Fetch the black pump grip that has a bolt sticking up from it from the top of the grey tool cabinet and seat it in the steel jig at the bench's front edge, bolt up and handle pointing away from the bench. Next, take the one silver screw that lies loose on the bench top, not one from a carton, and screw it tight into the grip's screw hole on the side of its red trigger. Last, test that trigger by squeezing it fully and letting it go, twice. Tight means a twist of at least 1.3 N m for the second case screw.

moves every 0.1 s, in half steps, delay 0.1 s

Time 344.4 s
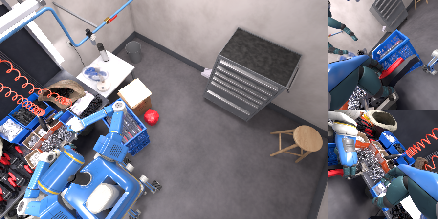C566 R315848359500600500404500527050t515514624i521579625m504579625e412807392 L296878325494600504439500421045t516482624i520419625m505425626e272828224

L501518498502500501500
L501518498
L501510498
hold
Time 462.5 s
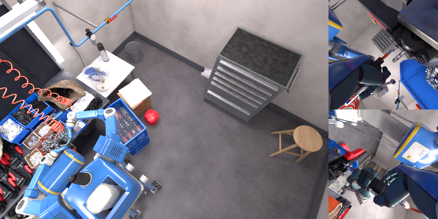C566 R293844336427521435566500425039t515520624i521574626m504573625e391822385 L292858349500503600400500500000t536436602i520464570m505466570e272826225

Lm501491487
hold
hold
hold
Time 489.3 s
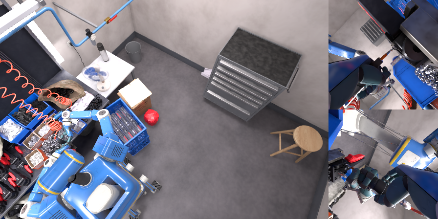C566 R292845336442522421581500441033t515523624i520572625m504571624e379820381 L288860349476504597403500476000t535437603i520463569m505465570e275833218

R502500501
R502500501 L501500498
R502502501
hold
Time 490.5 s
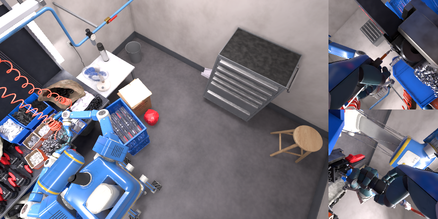C566 R292846336442522421581500441033t515523624i520572625m504571624e378821381 L288860349476504597403499476000t535436603i520463568m505466570e276833218

hold
Lm500491486
Li500490493
hold
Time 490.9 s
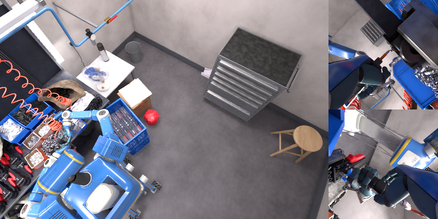C566 R292846336442522422580500441033t516523624i520572625m504571624e379821381 L288860349477504597403499477000t535436603i520463569m506465571e276833218

hold
hold
L500496500
Lm500492485
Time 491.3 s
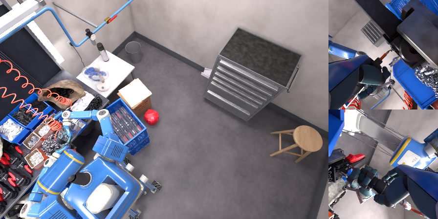C566 R292846336442522422580500440033t516523624i520572625m504571624e379821381 L288860349478504597402499478000t535436603i520463568m506465571e275833218

hold
Lm500492484
hold
hold
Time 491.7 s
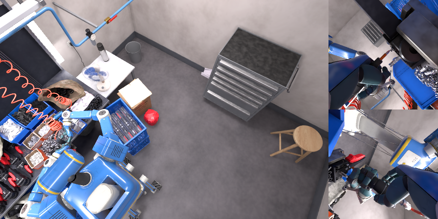C566 R292846336442522422580500440033t516523624i520572625m504571624e379821381 L288860349478504597402499478000t535436603i520463568m505465571e275833218

hold
hold
Li500490492m500492484
hold
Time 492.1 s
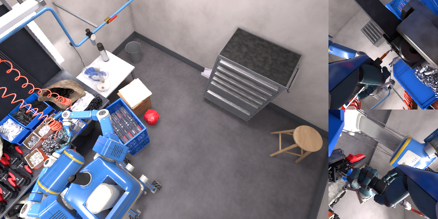C566 R292846336442522422580500440033t516523624i520572625m504571624e379821381 L288860349478504598402499478000t535436603i520463568m505466570e275833218

hold
L500496500
Rt501529490i501484496m501490497
Lm500492483
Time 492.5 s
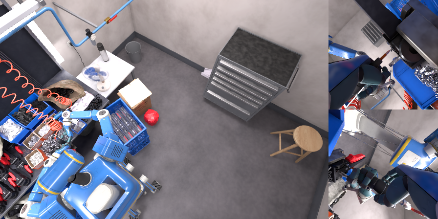C566 R292846336442522422580500440033t516523624i520572625m504571624e379821381 L288860349478504598402499478000t535436603i520463568m505466570e275833219

hold
hold
hold
hold
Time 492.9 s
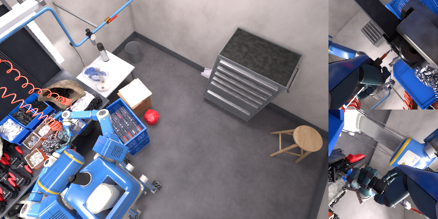C566 R292846336442522422580500440033t515523624i521572625m504571625e379821381 L289860349478503598402499478000t535436603i520463568m505466570e275833219

hold
hold
Li501490493m501492483
hold
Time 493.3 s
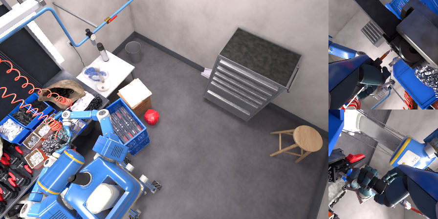C566 R292846336442522422580500440033t515523624i521572625m504571625e379821381 L289860349478503598402499478000t535436603i520463568m505466570e275833219

hold
hold
hold
hold
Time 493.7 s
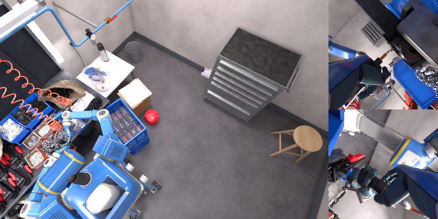C566 R292846336442522422580499440033t515523624i521572625m504571625e379821381 L289860349478503598402499478000t535436603i520463568m506466570e275833219

hold
Li500490493
hold
hold
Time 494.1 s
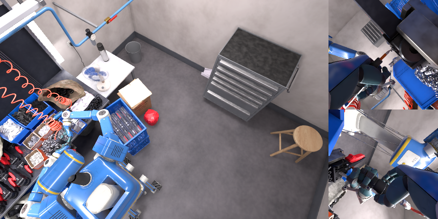C566 R292846336442522422580499440033t515523624i521572625m504571625e379821381 L289860349478503598402499478000t535436603i520463568m506466570e275833219

hold
hold
hold
hold
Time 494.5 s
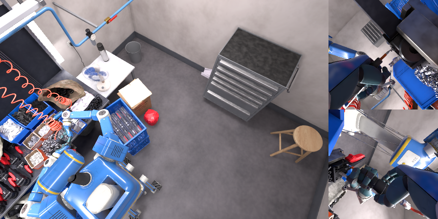C566 R292846336442522422580499440033t515523624i521572625m504571625e379821381 L289860349478503598402499478000t535436603i520463568m506466570e275833219

Lm500492484
hold
hold
R502500501 L498496499
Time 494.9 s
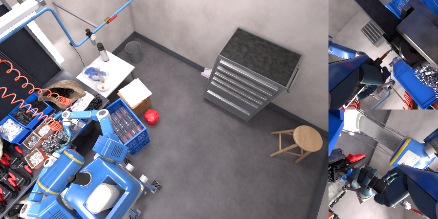C566 R292846336442522422580499440033t515523624i521572625m504571625e379821381 L289860349478503598402499478000t535436603i520463568m506466570e275833219

hold
R502500501 L496498500
hold
R503502502
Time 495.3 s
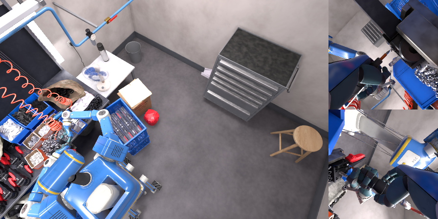C566 R292846336442522422580499440033t515523624i521572625m504571625e378821381 L288860349478503598402499478000t535436603i520463568m505466570e275833219

L498500499
R503504502
L500500500
R503504502 L500502500
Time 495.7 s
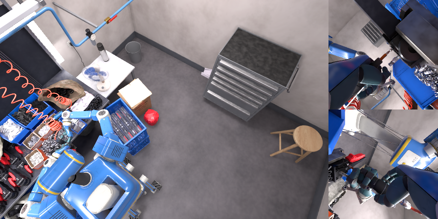C566 R292846336442522422580500440033t515523624i521572625m504571625e378821380 L288860349478503598402499478000t535436603i520463568m505466570e275833219

hold
hold
hold
hold
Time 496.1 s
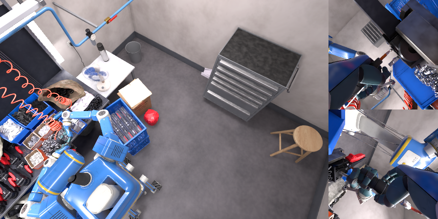C566 R292846336442522422580500440033t515523624i521572625m504571625e378821380 L288861349478504598402499478000t535436603i520463568m505466570e275833219

hold
hold
hold
hold
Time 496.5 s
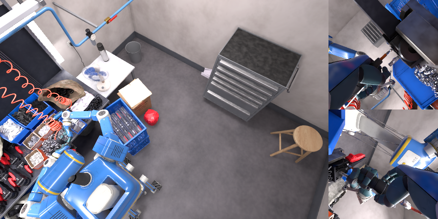C566 R292846336442522422580500440033t515523624i521572625m504571625e378821380 L288861349478504598402499478000t535436603i520463568m505466570e275832219

hold
hold
hold
hold
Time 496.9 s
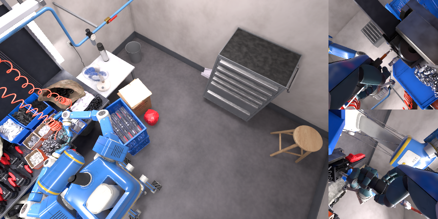C566 R292846336442522422580500440033t515523624i521572625m504571625e378821380 L288861349478504598402499478000t535436603i520463568m505466570e275832219

hold
hold
Li501489494
hold
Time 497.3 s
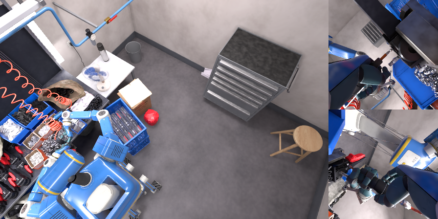C566 R292846336442522422580500440033t515523624i521572625m504571625e378821380 L288861349478504598402499478000t535436603i520463568m505466570e275832219

hold
hold
hold
hold
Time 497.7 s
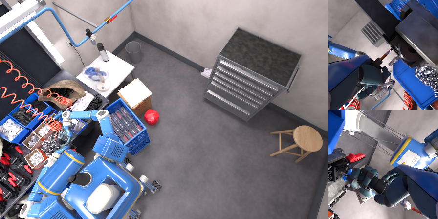C566 R292846336442522422580500440033t515523624i521572625m504571625e378821380 L288861349478504598402499478000t535436603i520463568m505466570e275832219

hold
hold
Lm501492483
hold
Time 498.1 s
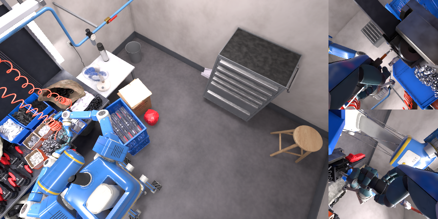C566 R292846336442522422580500440033t515523624i521572625m504571625e378821380 L288861349478504598402499478000t535436603i520463568m505466570e275832219

hold
hold
Li500490493
hold
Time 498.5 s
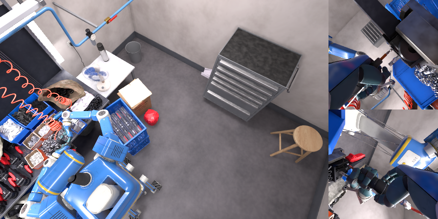C566 R292846336442522422580500440033t515523624i521572625m504571625e378821380 L288860349478504598402499478000t535436603i520463568m506466570e275832219

hold
hold
hold
hold
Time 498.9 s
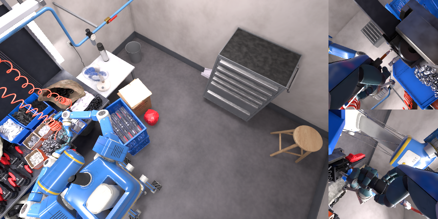C566 R292846336442522422580500440033t515523624i521572625m504571625e378821380 L288861349478504598402499478000t535436603i520463568m506466570e275832219

hold
hold
hold
hold
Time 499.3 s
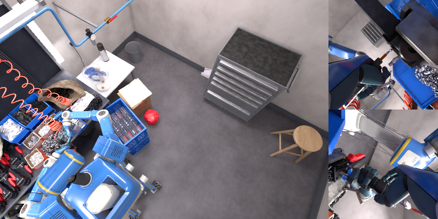C566 R292846336442522422580500440033t515523624i521572625m504571625e378821380 L288861349478504598402499478000t535436603i520463568m506466570e275832219

hold
hold
hold
hold
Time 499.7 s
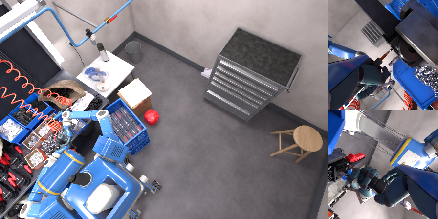C566 R292846336442522422580500440033t515523624i521572625m504571625e378821380 L288861349478504598402499478000t535436603i520463568m506466570e275832219

hold
Rt502528491
hold
Lm500491484
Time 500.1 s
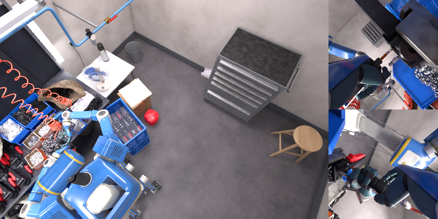C566 R292846336442522422580500440033t515523624i521572625m504571625e378821380 L288861349478504598402499478000t535436603i520463568m506466570e275832219

Li501489494
hold
hold
hold
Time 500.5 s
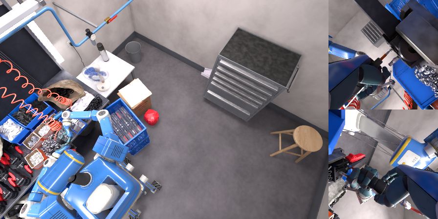C566 R292846336442522422580500440033t515523624i521572625m504571625e378821380 L288861349478504598402499478000t535436603i520463568m505466570e275832219

hold
hold
hold
hold
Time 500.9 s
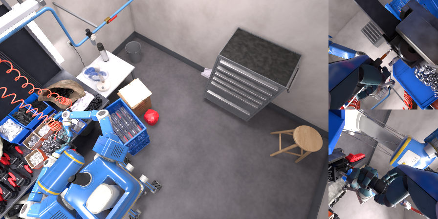C566 R292846336442522422580500440033t515523624i521572625m504571625e378821380 L288861349478504598402499478000t535436603i520463568m505466570e275832219

hold
R504504505 L501502503
hold
R504506505 L501502503
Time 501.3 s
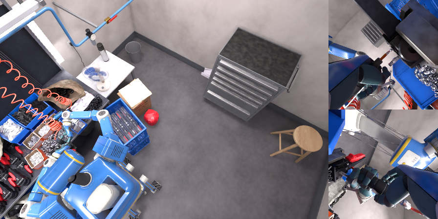C566 R292846336442522422580500440033t515523624i521572625m504571625e378821380 L288861349478504598402499478000t535436603i520463568m505466570e275832219

R505506503
L502504501
hold
R502506504
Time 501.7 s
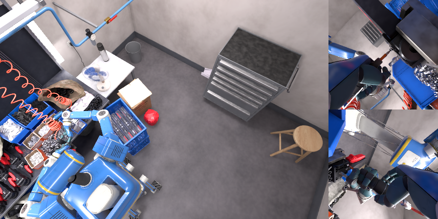C566 R292846336442522421581500441033t514523624i521571625m504571625e378821380 L288861350477504597403499477000t535437603i520464567m505467568e275833219

R502506504t505529491i500485497m500490497 L501504498m501490486
L500506500
hold
hold
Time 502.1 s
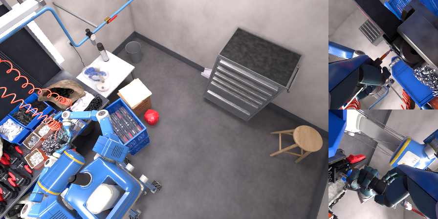C566 R292847336443522421581500441033t514522624i521571625m504570624e378821380 L288861349475504597403499475000t535437603i520464567m505467568e276834218

L504504500
Lm501490487
Li501488496
hold
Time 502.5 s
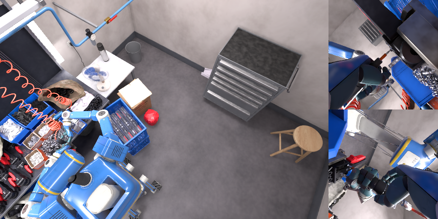C566 R292847336443522421581500441033t514522624i522571625m504570624e378821380 L288861349474505597403499474000t535437603i520464567m506467568e276834218

hold
Rt505530490
Li500487496m501490488
hold
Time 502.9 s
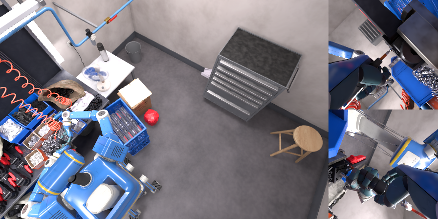C566 R292847336443522421581500442033t514522624i522571625m504570624e377821380 L288861349474505596403499474000t535437603i520464567m506467568e276834218

Li501487497
Li501487497m501489488
hold
hold
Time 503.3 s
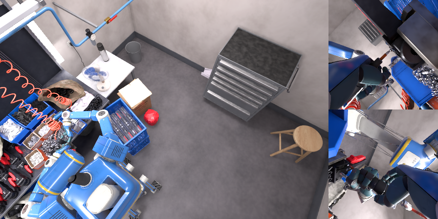C566 R292847336443522421581500442033t514522624i522571625m504570624e377821380 L288861349474505596404499474000t535437603i520464567m506467569e276834218

hold
Rt506530490i499485496m500491498
Lm500489488
hold
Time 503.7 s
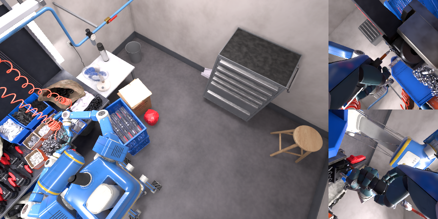C566 R292847336443522421581500442033t514522624i521571625m503570624e377821380 L288861349474505596404499474000t535437603i520464567m506467569e276834218

Li501487497
Lm501489489
hold
hold
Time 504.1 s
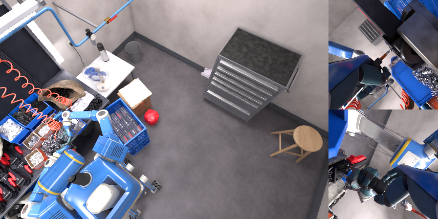C566 R292847336443522421581500442033t514522624i521571625m503570625e377821380 L288861349474505596404499474000t535437603i520464568m505467569e276834218

hold
hold
hold
hold
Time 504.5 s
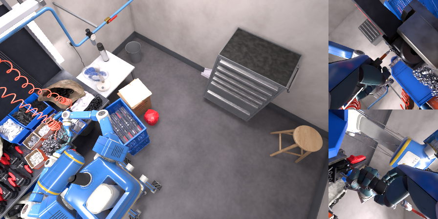C566 R292847336443522421581500441033t514522624i521571625m503570625e378821380 L288861349474505596404499474000t535437603i520463568m506466569e276834218

hold
hold
hold
Rt507530489
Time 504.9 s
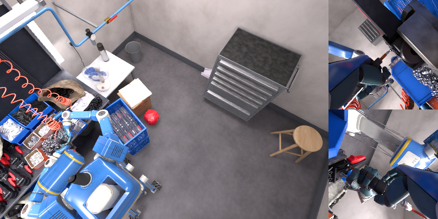C566 R292847336443522421581500441033t514522624i521571625m503570625e378821380 L288861349474505596404499474000t535437603i520463568m506466569e276834218

hold
Li501487497
Lm500489488
hold
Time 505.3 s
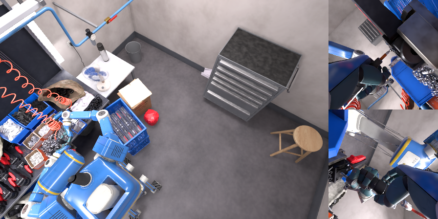C566 R292847336443522421581500441033t515522624i521571625m503570625e378821380 L288861349474505596404499474000t535437603i520463568m506466570e276834218

hold
hold
hold
hold
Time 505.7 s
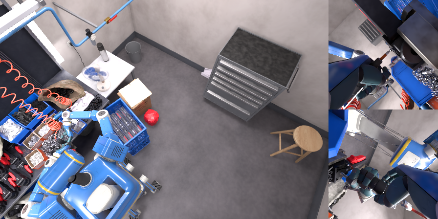C566 R292847336443522421581500442033t515522624i521571625m503570625e378821380 L288861349474505596404499474000t535437603i520463568m505466570e276834218

hold
hold
hold
hold
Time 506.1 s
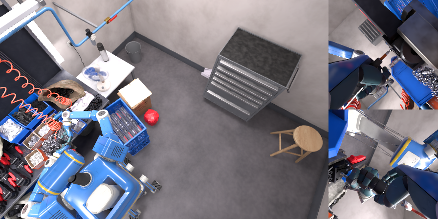C566 R292847336443522421581500442033t515522624i521571625m503570625e378821380 L288861349474505596404499474000t535437603i520463568m505466570e276834218

hold
Li501486498
hold
hold
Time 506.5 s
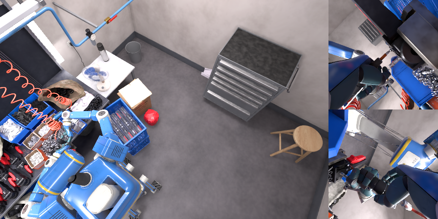C566 R292847336443522421581500442033t515522624i521571625m503570625e378821380 L288861349474505596404499474000t535437603i520463568m505466570e276834218

hold
hold
hold
Li501487497
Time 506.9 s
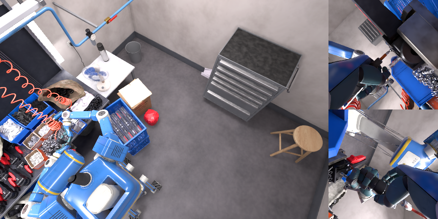C566 R292847336443522421581500442033t515522624i521571625m503570625e378821380 L288861349474505596404499474000t535437603i520463568m505466570e276834218

hold
hold
hold
hold
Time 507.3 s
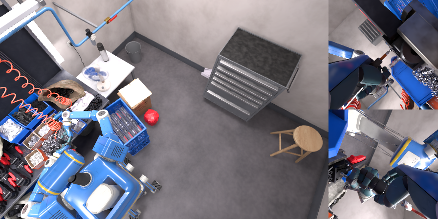C566 R292847336443522421581500441033t515522624i521571625m503570625e378821380 L288861349474505596404499474000t535437603i520463568m505466570e276834218

hold
hold
hold
hold
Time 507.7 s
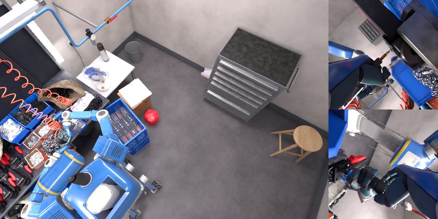C566 R292847336443522421581500441033t515522624i521571625m503570625e378821380 L288861349474505596404499474000t535437603i520463568m505466570e276834218

hold
hold
Lm501490488
Rt505520495i499490498m501494499
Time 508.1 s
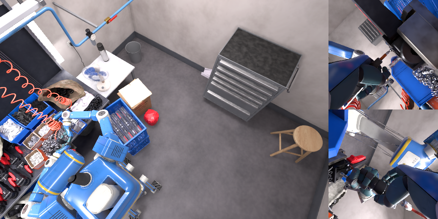C566 R292847336443522421581500441033t515522624i521571625m503570625e378821380 L288861349474505596404499474000t535437603i520463568m505466570e276834218

Rt501505500i500498500m500499500
Rt500499500i500502500m500501500
Rt500498500i500504500m500504500
Rt500496499i500505499m500506499
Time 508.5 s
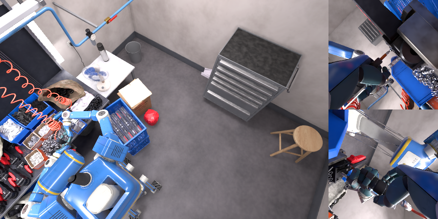C566 R292847336443522421581500441039t514518625i521573626m503571625e378821380 L288861349475505597403499475000t535436602i520462570m506465571e276834218

Rt501497500i500506500m500508500
R503498499i500504500m500505500
Rt502500500i500501500 Li501490494
Rm501500500 Li501490493
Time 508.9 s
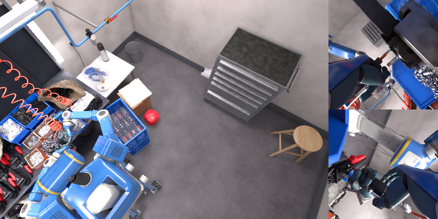C566 R292847337442522421581500441050t514513624i521579625m503579625e378821380 L288861349479504598402500479000t535435602i520461571m506464572e275833219

R502496501t501502500 L502500501m500492485
hold
Li501491493
R501494498t500502500 L502496501i501491492m499492484
